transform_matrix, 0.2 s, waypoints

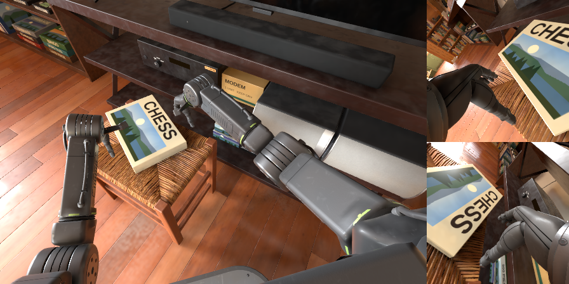R 677 -47 377, 0 0 -100, 92 39 0, 81, tips 13 -10 103, 18 89 104, 3 90 105, -11 90 102, -24 88 86. L 615 212 377, 0 0 -100, -93 -36 0, 81, tips 13 10 103, 18 -89 104, 3 -90 105, -11 -90 102, -24 -88 86. Camera 126 -17 941, 59 -14 -80, -24 -97 0
right matrix: -0.390 0.921 0.001 0.677 0.921 0.390 -0.003 -0.047 -0.003 0.000 -1.000 0.377; gripper: 0.081; thumb: 0.013 -0.010 0.103; index: 0.018 0.089 0.104; middle: 0.003 0.090 0.105; ring: -0.011 0.090 0.102; little: -0.024 0.088 0.086
left matrix: 0.356 -0.934 0.004 0.615 -0.934 -0.356 -0.003 0.212 0.004 -0.003 -1.000 0.377; gripper: 0.081; thumb: 0.013 0.010 0.103; index: 0.018 -0.089 0.104; middle: 0.003 -0.090 0.105; ring: -0.011 -0.090 0.102; little: -0.024 -0.088 0.086

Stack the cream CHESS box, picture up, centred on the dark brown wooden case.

right matrix: -0.389 0.921 0.000 0.677 0.921 0.389 -0.003 -0.047 -0.003 -0.001 -1.000 0.359
left matrix: 0.356 -0.934 0.005 0.615 -0.934 -0.356 -0.003 0.211 0.005 -0.003 -1.000 0.359
